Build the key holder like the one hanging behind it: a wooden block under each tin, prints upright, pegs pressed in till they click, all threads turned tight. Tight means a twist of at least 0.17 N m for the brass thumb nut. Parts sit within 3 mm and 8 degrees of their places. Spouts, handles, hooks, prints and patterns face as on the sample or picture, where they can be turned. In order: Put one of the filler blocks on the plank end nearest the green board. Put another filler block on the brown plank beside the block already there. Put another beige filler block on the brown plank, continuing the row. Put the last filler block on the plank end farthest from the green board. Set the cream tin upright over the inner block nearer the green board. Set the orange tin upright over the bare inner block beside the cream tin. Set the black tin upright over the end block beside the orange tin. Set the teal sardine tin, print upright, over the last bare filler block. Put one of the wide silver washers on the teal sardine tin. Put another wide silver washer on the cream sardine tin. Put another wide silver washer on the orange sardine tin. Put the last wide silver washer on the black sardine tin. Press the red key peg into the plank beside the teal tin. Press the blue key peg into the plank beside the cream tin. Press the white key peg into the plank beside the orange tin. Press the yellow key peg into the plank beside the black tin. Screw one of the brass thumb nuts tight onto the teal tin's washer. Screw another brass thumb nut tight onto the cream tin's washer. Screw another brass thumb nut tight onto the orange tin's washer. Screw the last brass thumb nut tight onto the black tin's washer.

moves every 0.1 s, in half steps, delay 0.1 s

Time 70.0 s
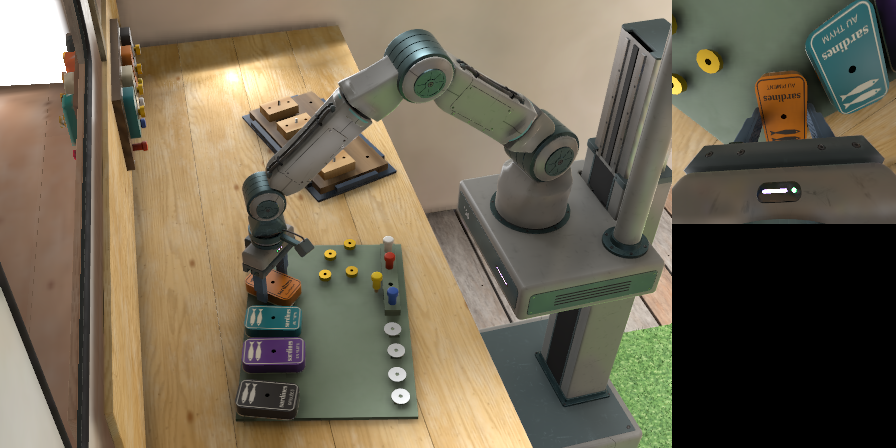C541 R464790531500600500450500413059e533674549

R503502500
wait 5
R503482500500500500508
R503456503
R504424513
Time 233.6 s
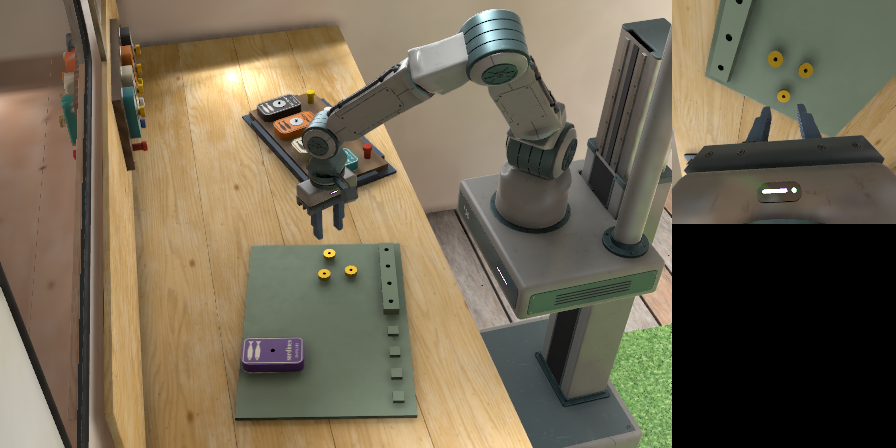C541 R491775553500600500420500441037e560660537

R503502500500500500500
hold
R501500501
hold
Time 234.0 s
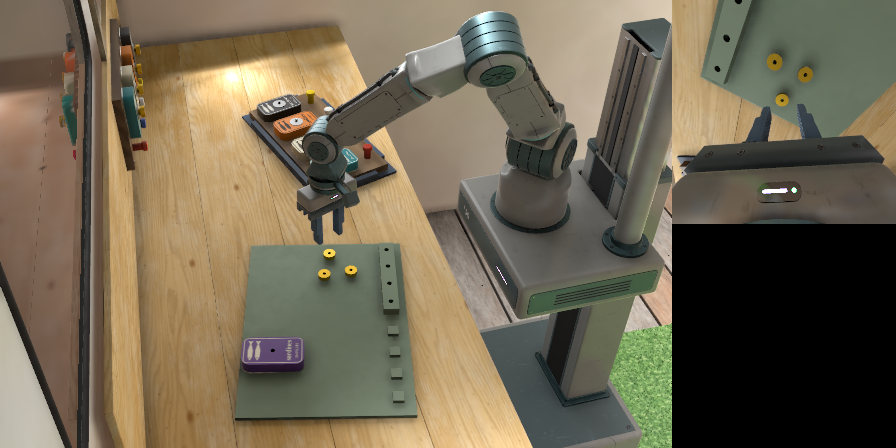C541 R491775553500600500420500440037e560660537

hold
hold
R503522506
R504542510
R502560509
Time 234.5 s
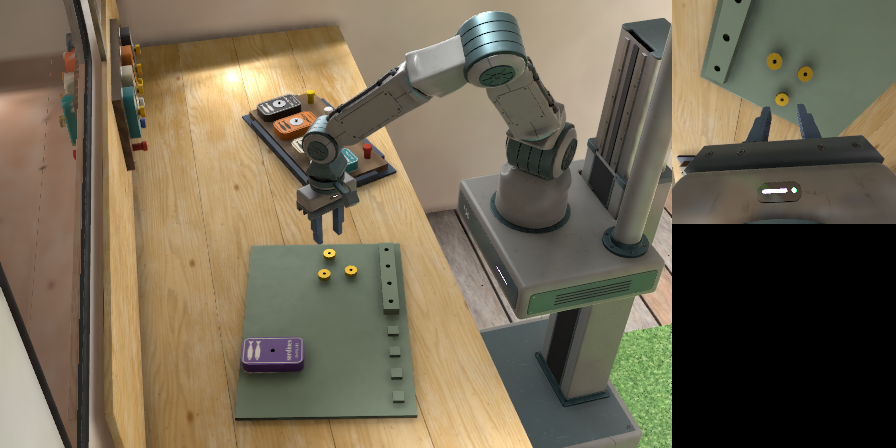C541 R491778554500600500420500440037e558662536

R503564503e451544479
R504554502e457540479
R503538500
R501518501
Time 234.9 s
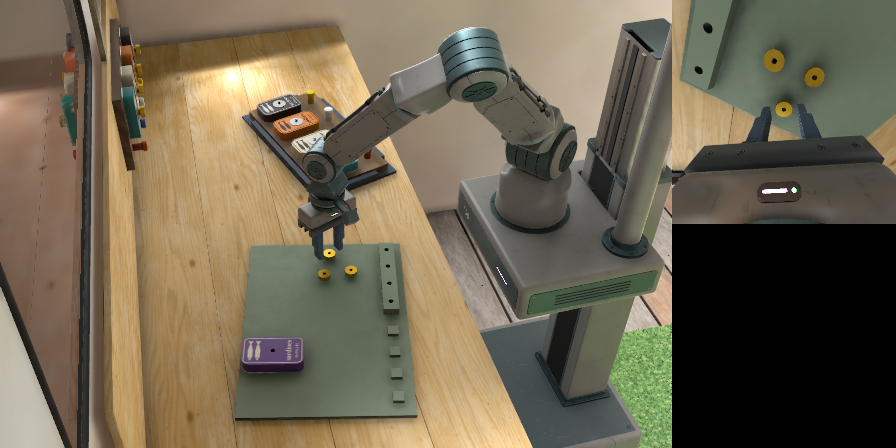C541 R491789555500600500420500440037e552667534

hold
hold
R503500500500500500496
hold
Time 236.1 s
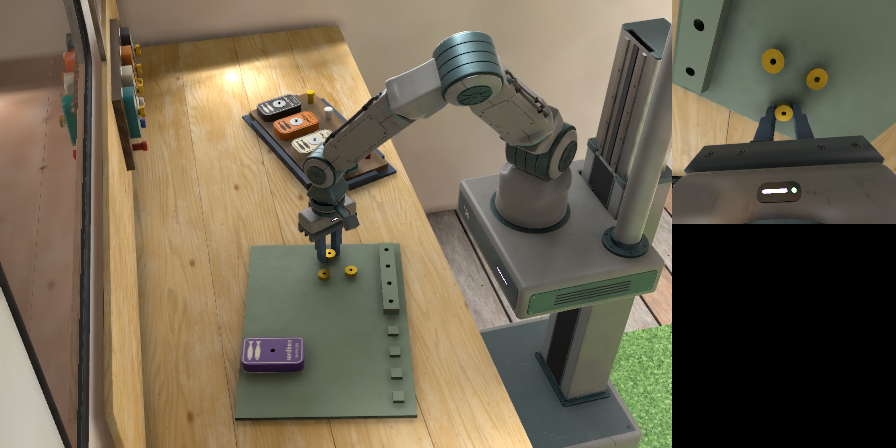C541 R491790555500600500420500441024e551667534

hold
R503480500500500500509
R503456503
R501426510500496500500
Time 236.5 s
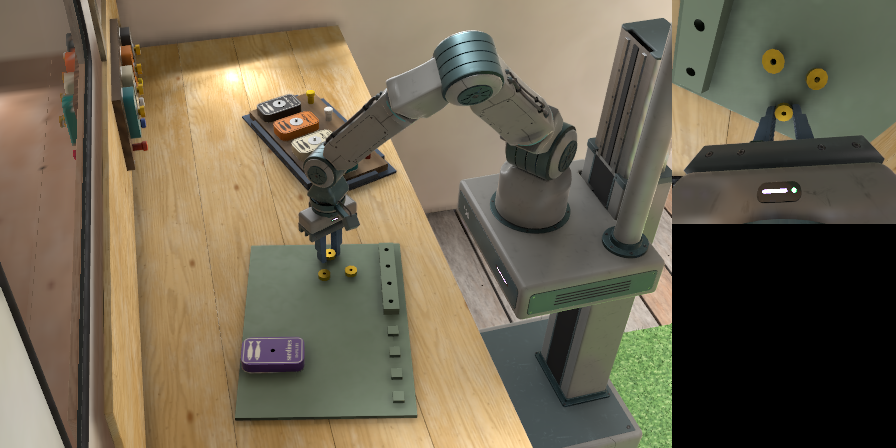C541 R491788555500600500420500441024e554665535

R500412524500486500500
R499416550500456500500
R498432575500428500500
R494458592500412500500e480484561
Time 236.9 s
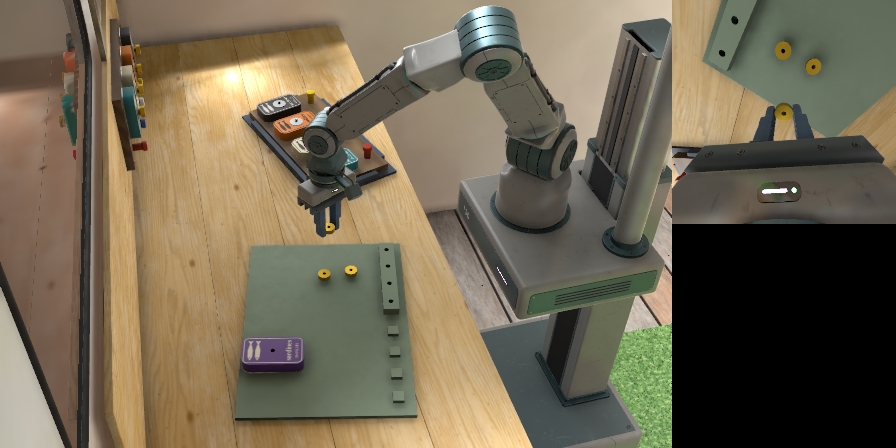C541 R490771561500600500434500425024e560656545

R494478592501410501500e472496555
R494492589501408501500e466502552
R494496586501408501500e463504552
R494498586500408500500e462506551
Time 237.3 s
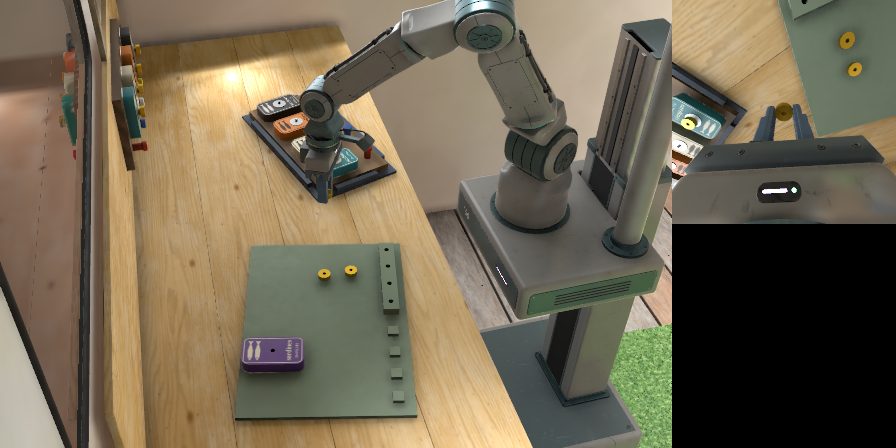C541 R489767580500600500492500400024e557654558

R496502582500408500500e462510548
R496502582500408503500e465512548
R495500580500408503500
R496500582501408501500
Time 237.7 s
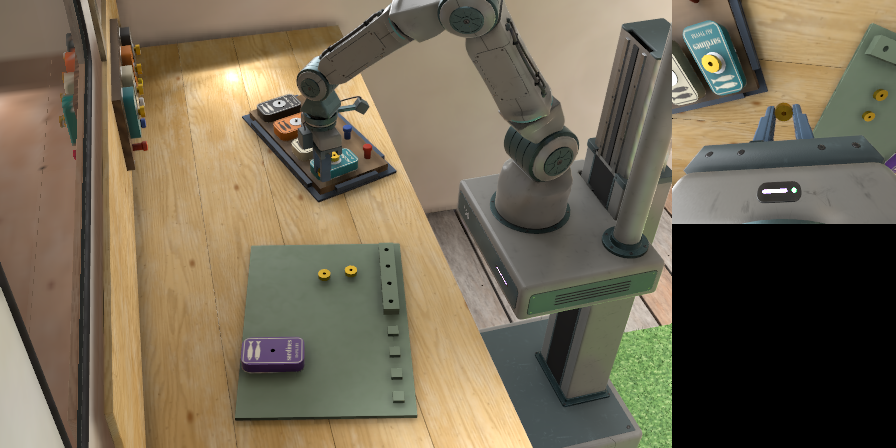C541 R487767596500600500553500415024e554654569

R496500582501408501500
R496500585501408501500
R494500586500408500500
R494502589500406500500
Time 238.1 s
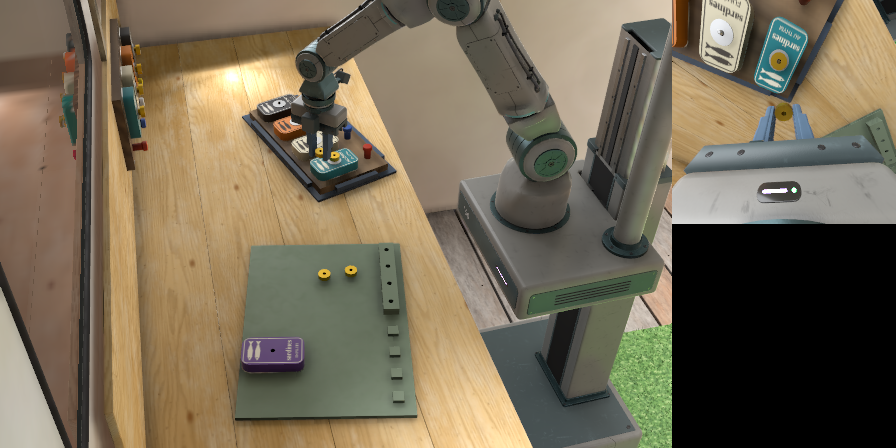C541 R486767613500600500594500465024e550655581

R494502592501408501500
R497502595501414501500
R497506592501422501500
R495512572500446500500
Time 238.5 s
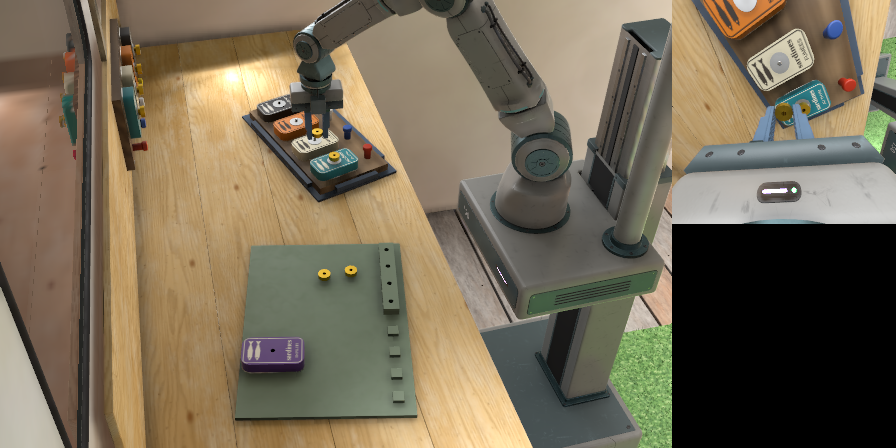C541 R484767632500600500597500526024e547658594

R498516545500472500500
R499510520e474520507
R501504507e479514498
Re483510496
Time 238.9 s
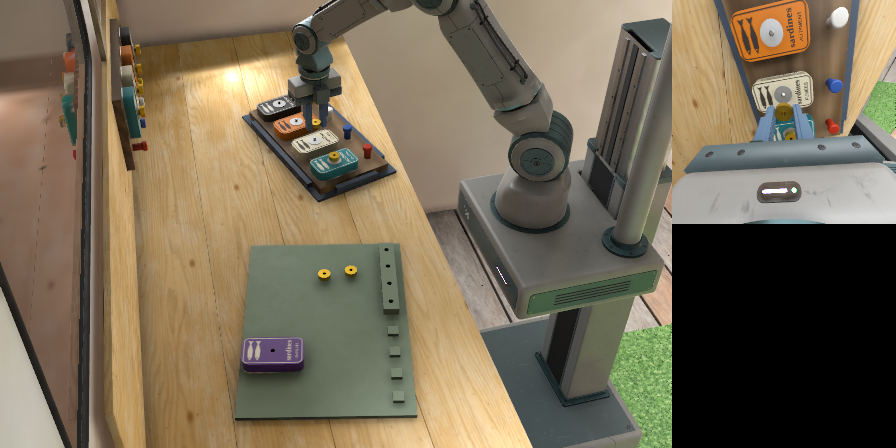C541 R483770640500600500590500544024e545661597

hold
hold
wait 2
R501518504499500501506
R498536507
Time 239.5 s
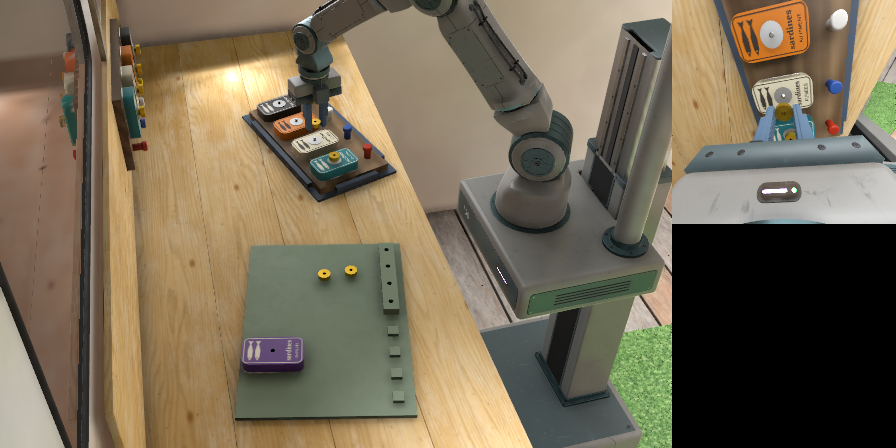C541 R483770640500600500590500544024e545661598

R498544507
R498536504
R503526500
R503520500
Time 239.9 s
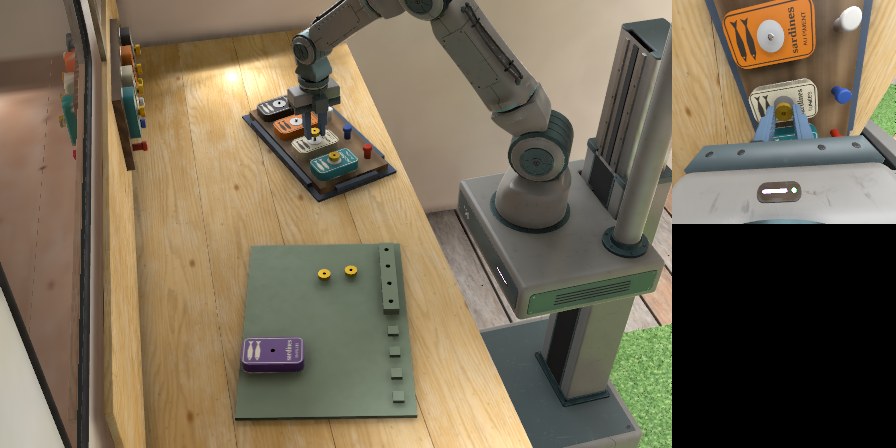C541 R482778641500600500590501544024e541664600

hold
hold
hold
R503502500500532500500
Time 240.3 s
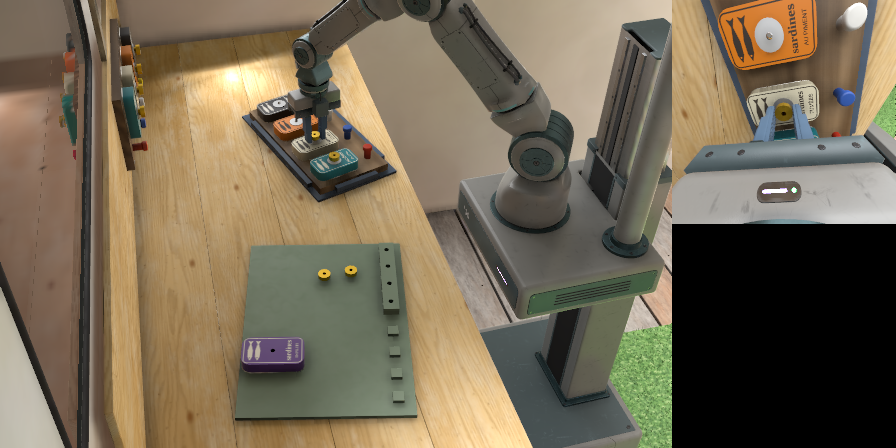C541 R482779641500600500590500544024e541664600

R503502500500566500500
R503502500500594500500e468518467
R503502500499608499500
R503502500499616499500
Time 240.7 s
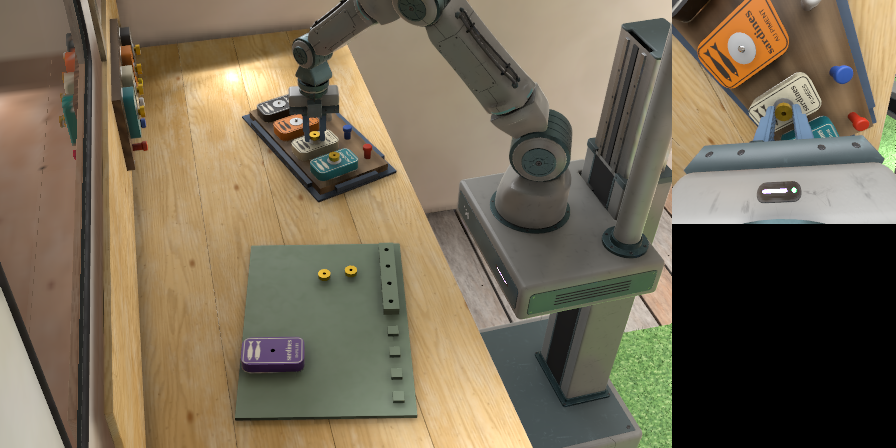C541 R482779641499600500599501486024e538666595

R504502499499618499500
R506502500499618499500e464526460
R507502499499616499500
R509502498499616499500
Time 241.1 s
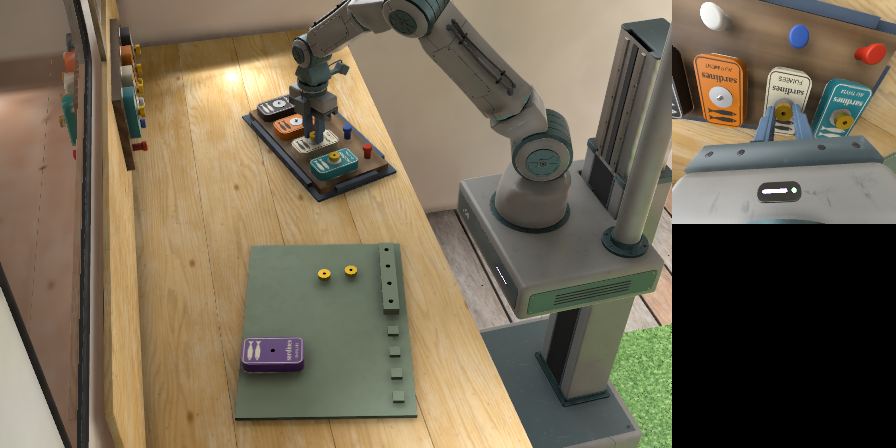C541 R482779642499600500557501418024e534668589

R507502496497618497500
R509502495497618497500e461536460
R509504495497618497500
R510504493497618497500
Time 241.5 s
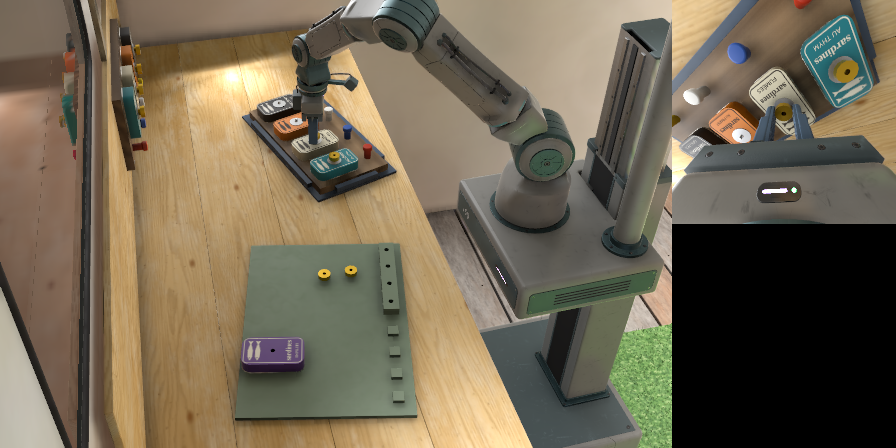C541 R482779642499600501478501402024e529672582

R509504492497618497500
R506504492496616498500e464542463
R502504493496616498506
R502504493496616498500
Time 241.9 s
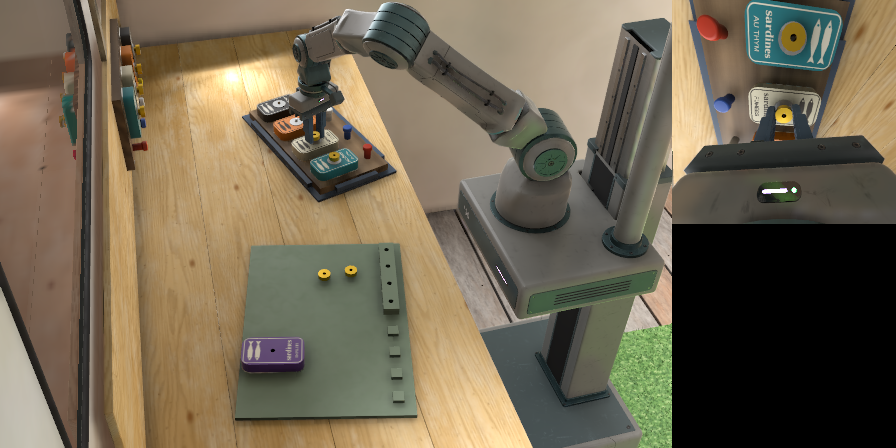C541 R482779642499600500413500450023e524678575

R502504493499618499500
R502504493499618499500e469548466
R505504493499616499500
R505504493496616498500
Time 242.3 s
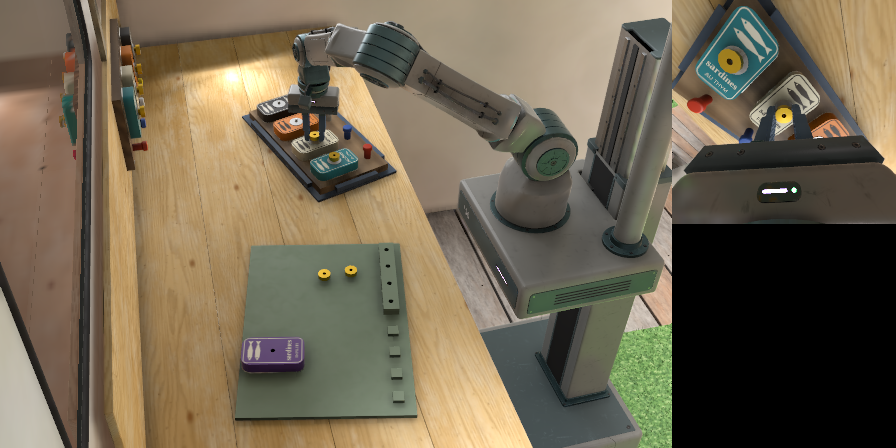C541 R482779642499600501404499530022e520684569

R505504493496618498500e472550475
R505504493496618498500e472552475
R505504493497618497500e476550476
R505504493497618497500e477548480
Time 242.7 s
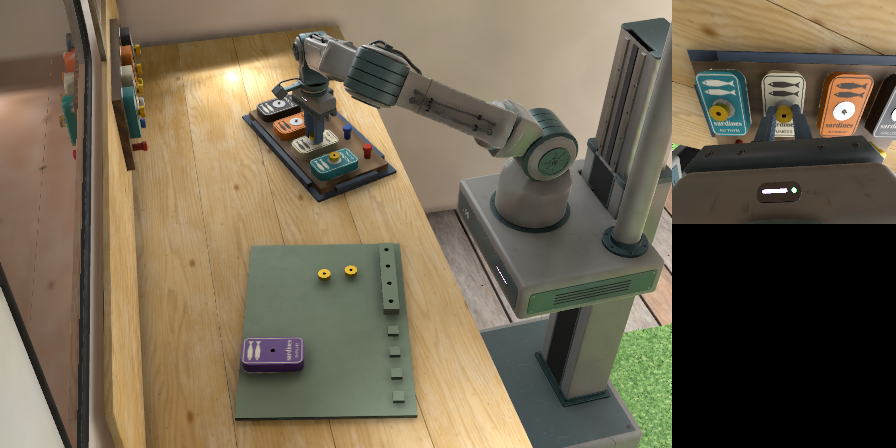C541 R482779642499600501457499590022e516691565

R505504493497614497500e480546483
R505504493496598498500e482542486
R503504492496576498500
R503504492496544498500
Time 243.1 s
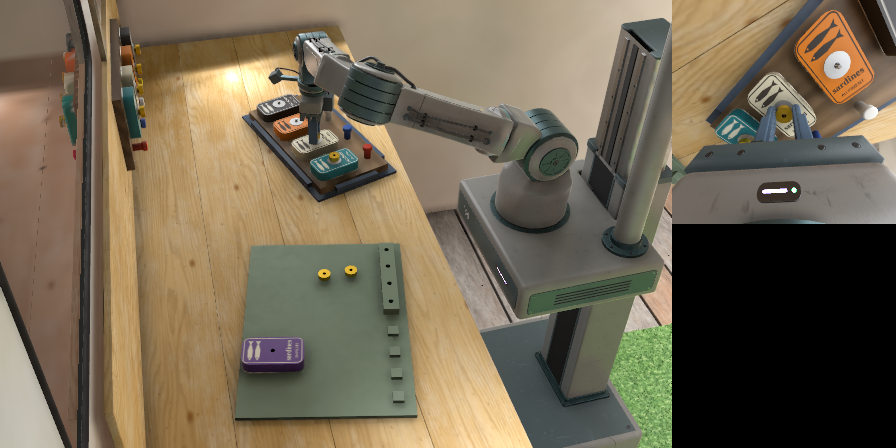C541 R482779643499600501525499597022e513697562

R503504492496518498512
hold
hold
hold
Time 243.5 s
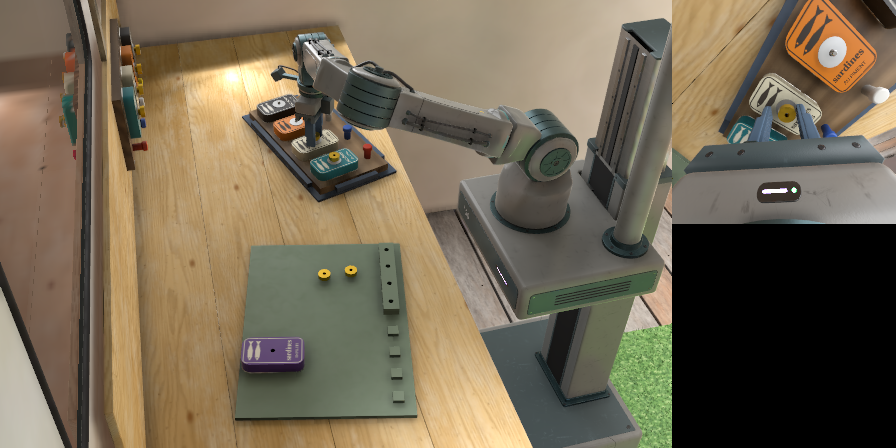C541 R482779641500600500533500595034e513698562

R504502502500494500500
R503500500501466501500
R504500502501434501500
R504500502501406501500e505486512
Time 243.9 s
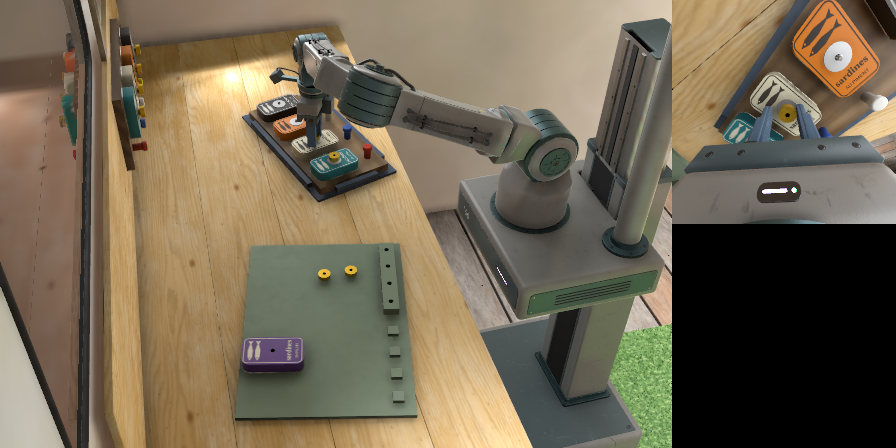C541 R482779641500600500511500599034e514696562

R501500501500390500500
R501500499499382501500e508480517
R503500500500378503500
R503502500500378503500
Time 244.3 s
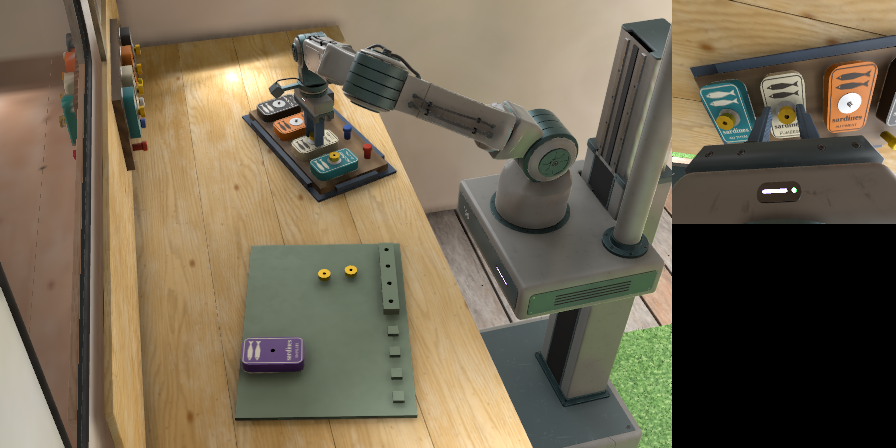C541 R482779641500600500436500576034e517689566

R503500500501380501500e510478520
R501500501501380501500
R503502500501380501500
R503500500501380501500e513480526
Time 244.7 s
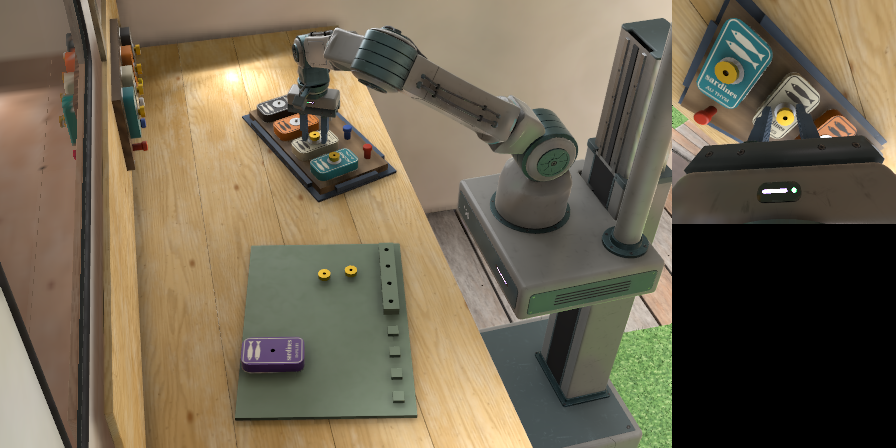C541 R482779641500600500400500502034e521682571

R504500502500380500500
R503500500500378500500e511484527
R501500501500378503500
R501500501500380503500
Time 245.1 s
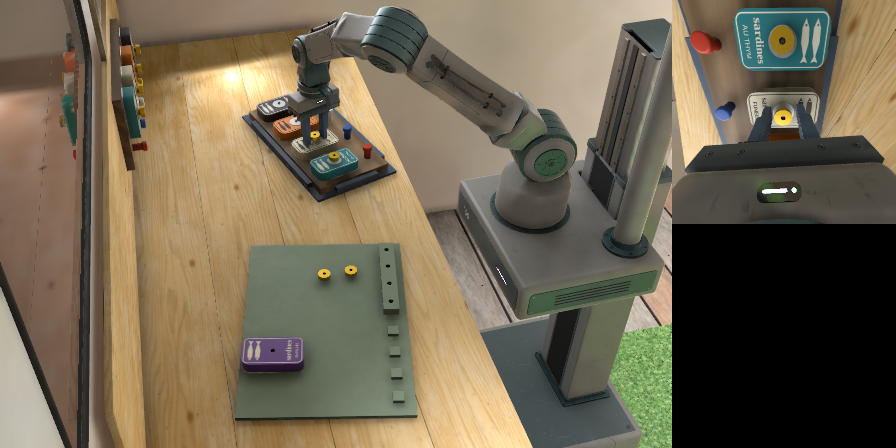C541 R482779641500600500433500426034e526675577

R504500502501380501500e510488529
R503500500501380501500
R503502500500380500500
R503500503500380500500
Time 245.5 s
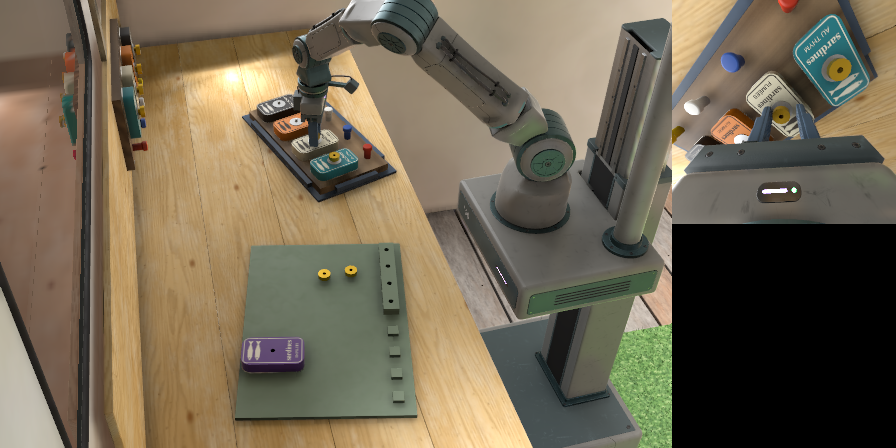C541 R482779641500600500511500401034e531670584

R501500501501380501500e509496527
R503500500501380501500
R503502500500384500500
R503502503500398500500
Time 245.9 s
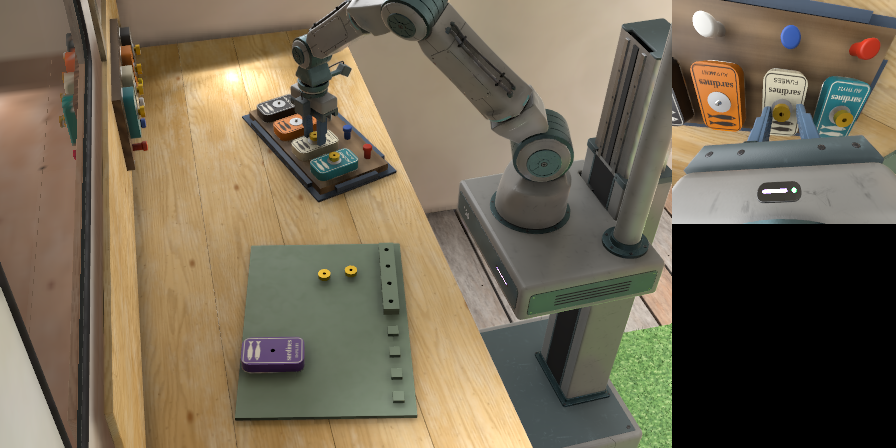C541 R482779641500600500581500442034e535667591

R501500501499420501500
R501500499500454503500
hold
R503502500500498500500
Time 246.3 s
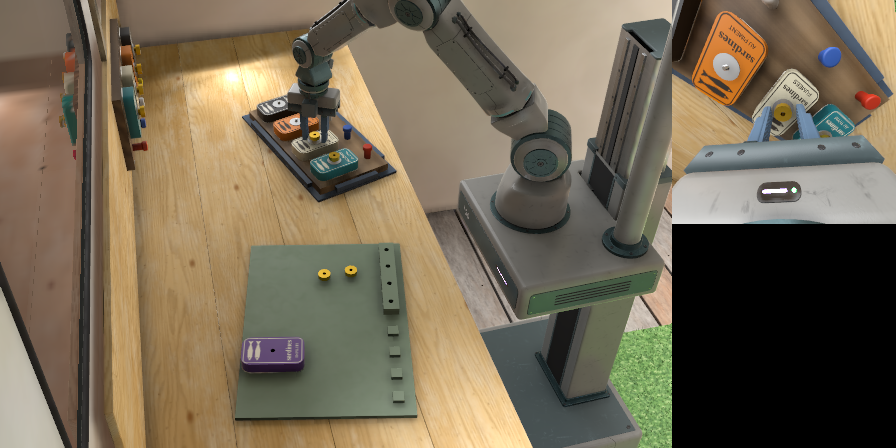C541 R482779642499600500597501476034e537666595

hold
hold
R503502500500500500496
hold
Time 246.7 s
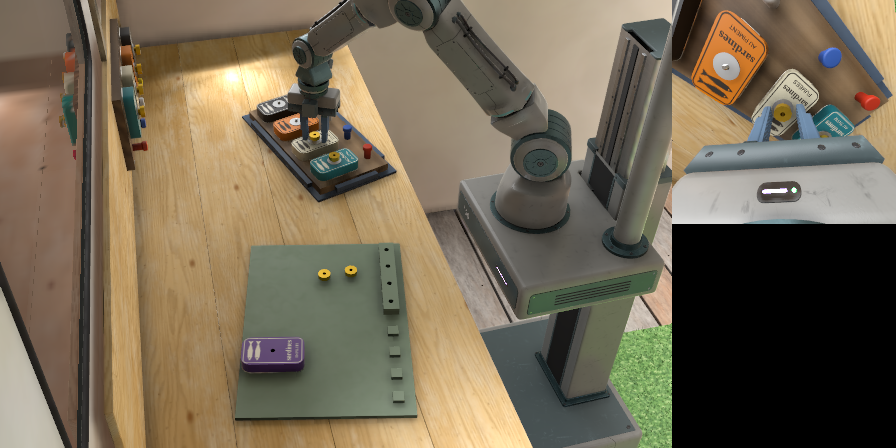C541 R482779641500600500597500476031e537666595

R503500500500500500496
hold
R503500500500500500496
hold
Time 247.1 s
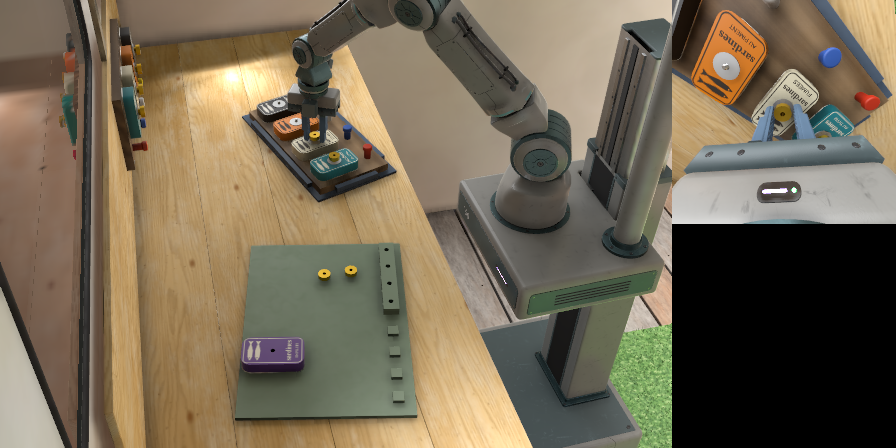C541 R482779641500600500597500476023e537666595

R504502499500500500496
hold
R504502499500506500500
R504502499500534500500e477516483
R504502499500566500500
R504502499500596500500
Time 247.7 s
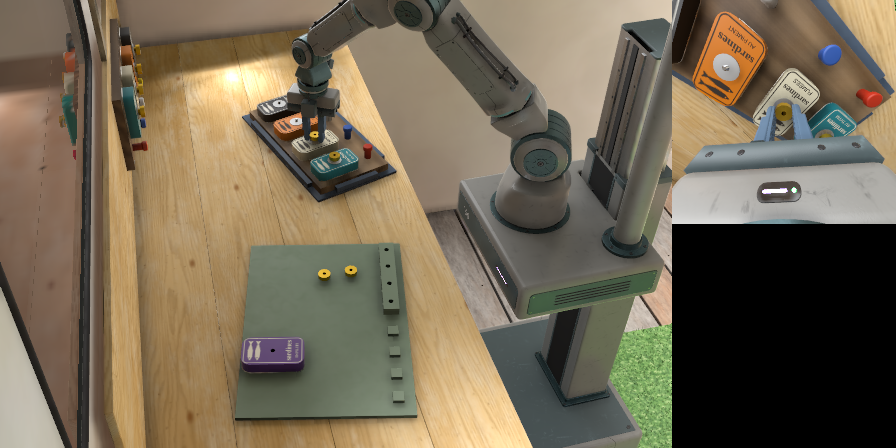C541 R482779642500600500593500462022e536667592

R504502499499612499500
R506502497499620499500e464530460
R507502496499622499500
R507502496499624499500
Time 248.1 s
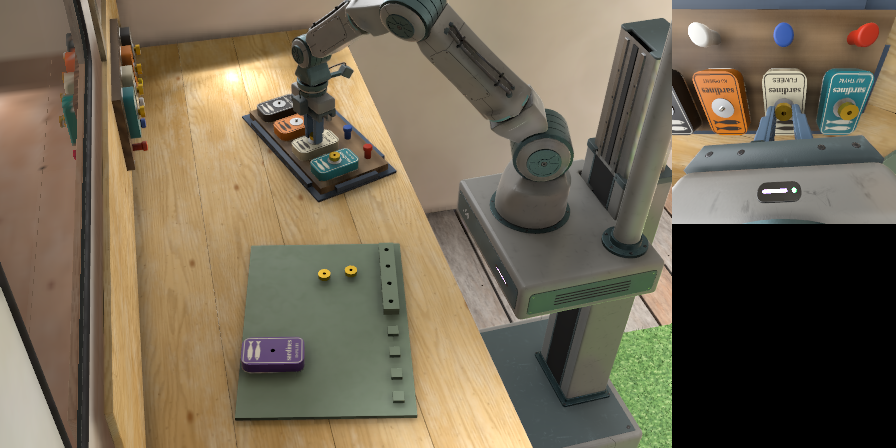C541 R482779642499600501540501408022e532670586

R509502495497624497500e462534461
R507502493496622498500e461538460
R509502492496622498500e464540460
R508502490496622498500e465542461
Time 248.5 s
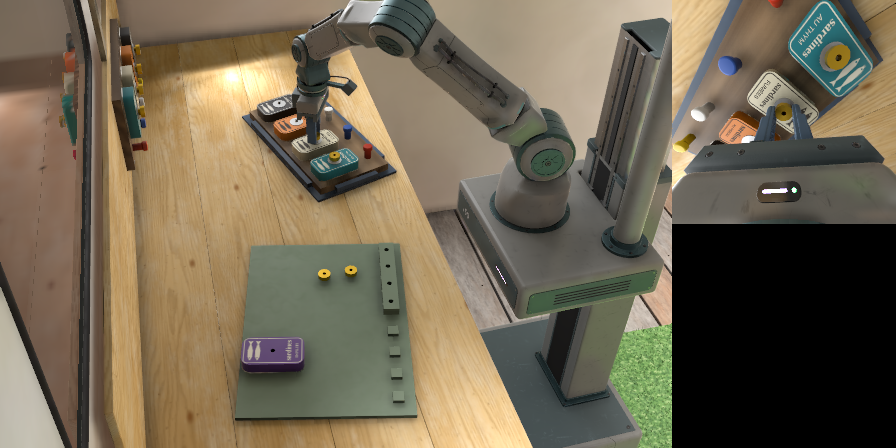C541 R482779643499600501457500409022e527675579

R506504489496622498500
R506504489496622498500
R505504487496622498500
R504504486496622498500e468548464
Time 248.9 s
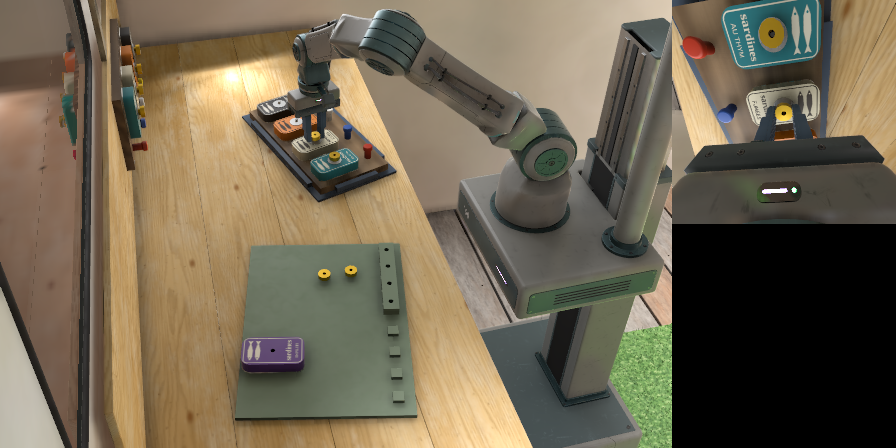C541 R482779643499600501404499472022e522680573

R504504486496622498500e468552464
R502504485496622498500e469552469
R501504486496622498500e473548473
R501504486496622498500e476548476
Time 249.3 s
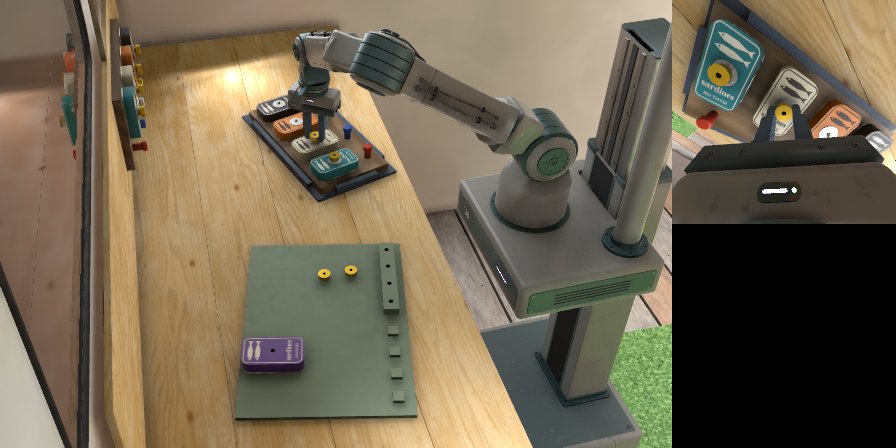C541 R483779643500600502416499554022e518688567

R499504487496620498500e477548478
R498504489496620501500e478548479
R498504489496618501500e480546481
R496504490497604500500e482540486
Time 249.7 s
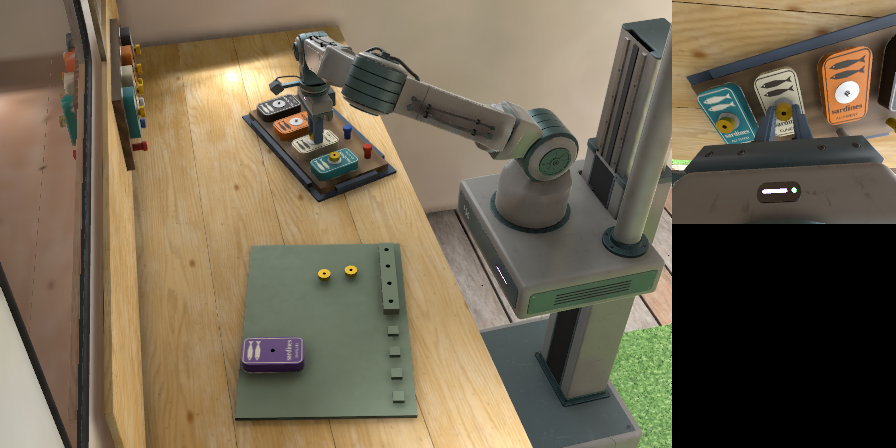C541 R483779643500600501484499599022e514695563

R498504491497582500500e485534489
R498504491497548500500
R498504491499518501512
hold
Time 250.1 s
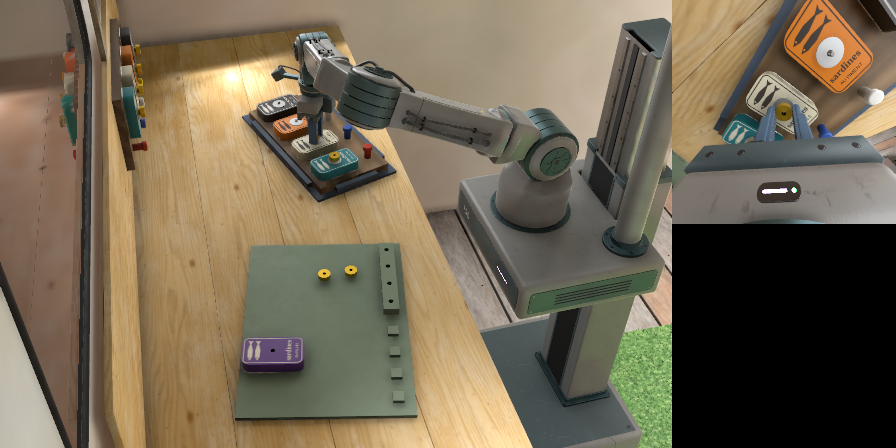C541 R483779642500600501532499595022e513698561

R499502496499500501500
hold
R503500503497496500500
R504502502500468500500
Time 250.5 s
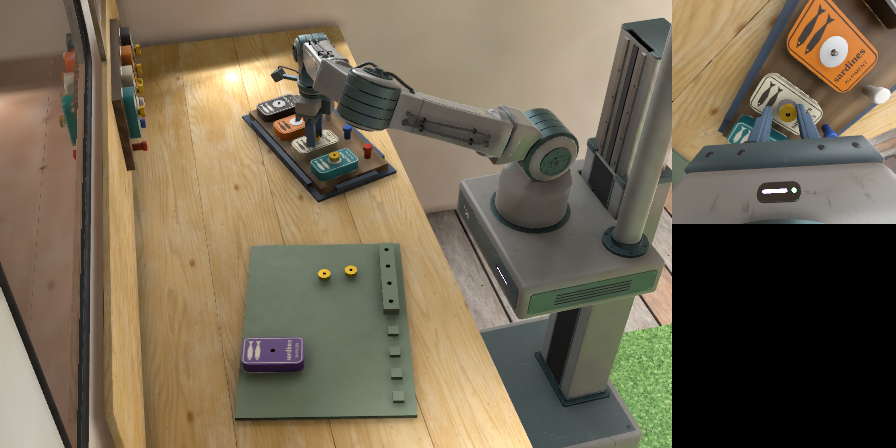C541 R482779641500600500532500595035e513698561

R503502503501434501500
R503500500501406501500e505486509
R503500500500390503500
R503500500499382501500
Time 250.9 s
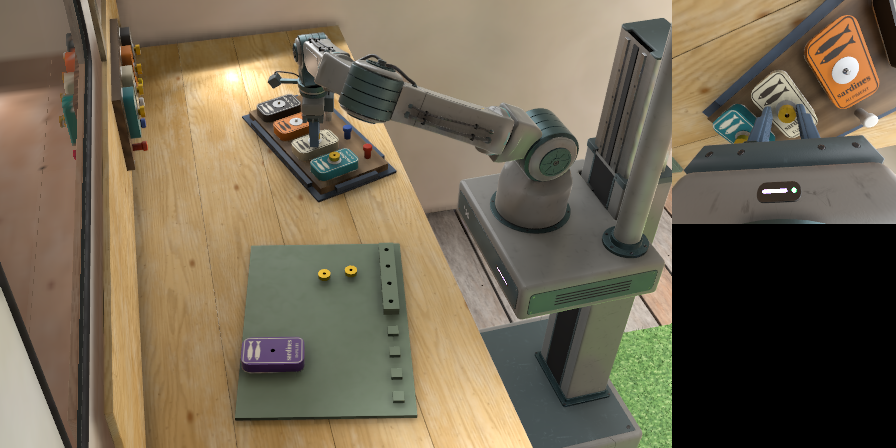C541 R483779641500600500483500599034e515693564

R503500500501378501500e510478518
R500500500501378501500
R501500499501380501500
R501500501500380503500e510478523
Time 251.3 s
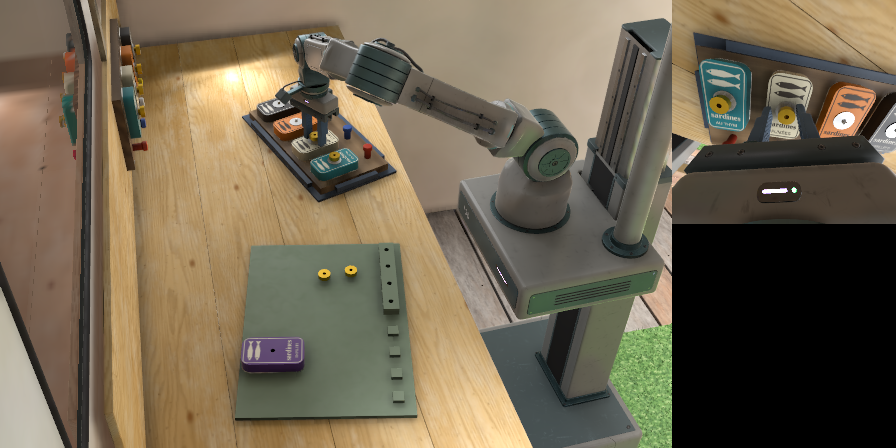C541 R482779641500600500415500552034e519685568

R503500500501380501500
R503502500500380500500
R503500500500380500500e511480527
R503500503500378503500
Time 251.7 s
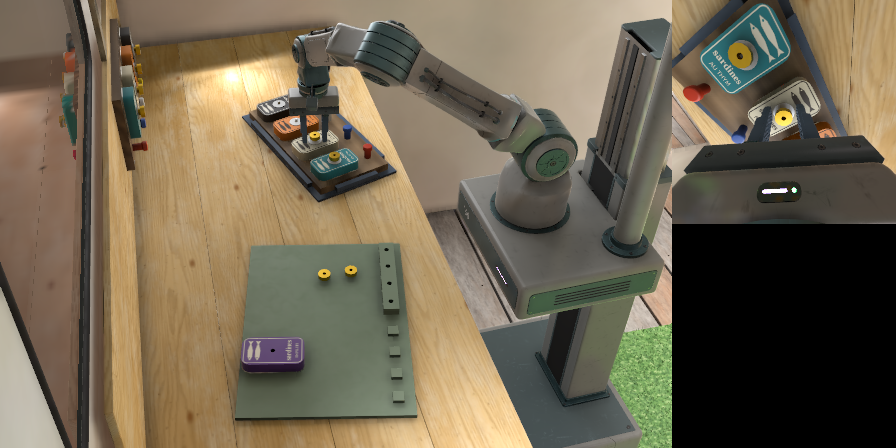C541 R482779641500600500404500471034e523679574

R503500500500378503500
R504500502501380501500e511486527
R503500500501380501500
R501502499501380501500
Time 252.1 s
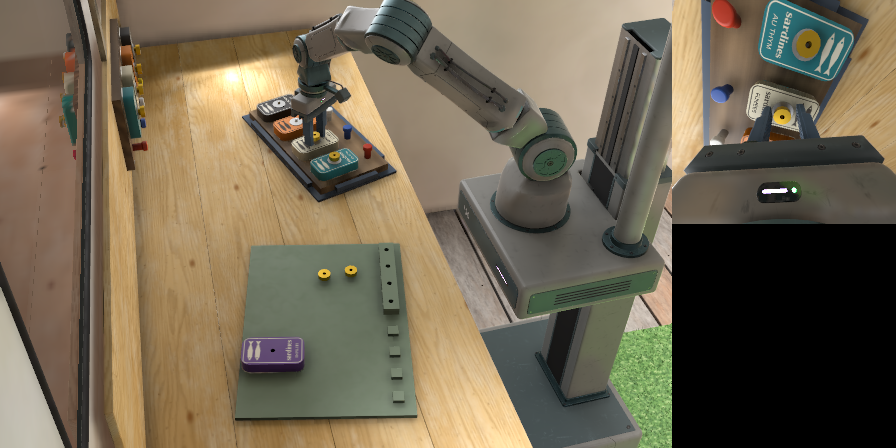C541 R483779641500600500459500409034e528673580

R503500503501380501500e511492530
R503500503500380500500
R503500500500380500500
R503500500501380501500
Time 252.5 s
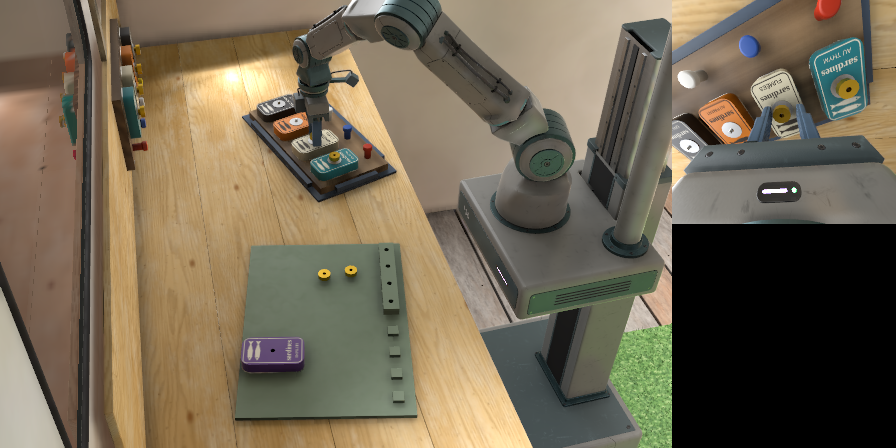C541 R482779641500600500542500409034e533669588

R503500500501384501500e507496529
R501502501500398500500
R501502501500420500500
R504500502499454501500
